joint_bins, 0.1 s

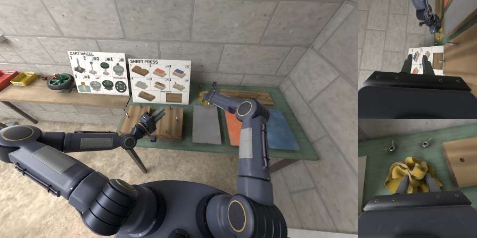R joints 3 77 13 50 88 -25 69, 804 -161 21, 73 -7 -68, -9 -100 0, 43. L joints 63 56 53 134 -49 -42 49, 482 131 197, 82 -57 0, 0 0 -100, 26. Torso joints 515. Base. Camera 48 7 720, 60 5 -80, 8 -100 0

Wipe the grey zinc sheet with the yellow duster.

129 128 129 128 129 129 127 77 128 128 128 128 128 128 128 59 128 128 128 128
